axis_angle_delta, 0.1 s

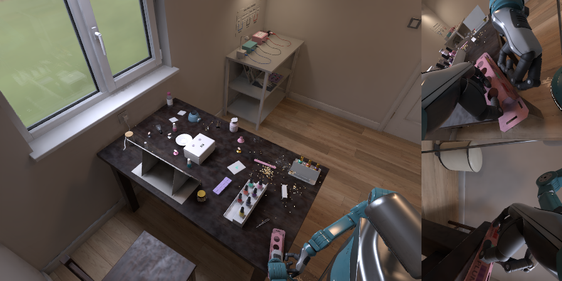R 325 -16 760, 75 14 -64, -19 98 -1, 23, tips 16 21 107, 16 73 108, 6 43 74. L 367 10 776, 0 1 -100, -19 98 1, 16, tips 16 -25 106, 17 -68 107, 6 -44 74. Base. Camera 454 541 2058, 31 -64 -71, -90 -44 0

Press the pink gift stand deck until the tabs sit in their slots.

right position: 0.0 0.0 0.0; gripper: 2.3; thumb: 0.0 0.0 0.0; index: 0.0 0.0 -0.1; middle: 0.0 0.0 0.0
left position: -0.3 0.0 -0.4; rotation: 0.85 0.52 -0.09 0.4; gripper: 1.6; thumb: 0.1 0.0 0.0; index: 0.0 -0.1 0.2; middle: 0.0 0.0 -0.1
base: 0.0 0.0 0.0
